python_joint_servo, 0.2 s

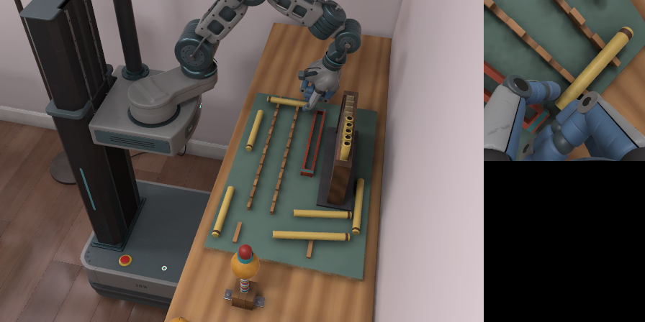R joints -48 47 29 94 -2 75 -86, 506 132 883, -31 1 -95, 3 100 0, 27, tips 0 -20 158, -23 0 94, 0 26 158, 17 0 122. Torso joints 534. Base. Camera 552 -1054 1877, -14 67 -73, 98 21 1
arm.servo_j([-0.838, 0.829, 0.503, 1.649, -0.039, 1.308, -1.499])
arm.gripper.move(0.027)
arm.move_thumb(0.000, -0.020, 0.158)
arm.move_index(-0.023, 0.000, 0.094)
arm.move_middle(0.000, 0.026, 0.158)
arm.move_ring(0.017, 0.000, 0.122)
torso.move(0.534)
base.move(0.000, 0.000, 0.000)

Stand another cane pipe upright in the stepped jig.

arm.servo_j([-0.839, 0.829, 0.511, 1.659, -0.036, 1.288, -1.501])
arm.gripper.move(0.028)
arm.move_thumb(0.000, -0.021, 0.157)
arm.move_index(-0.023, 0.000, 0.098)
arm.move_middle(0.000, 0.027, 0.158)
arm.move_ring(0.024, 0.000, 0.109)
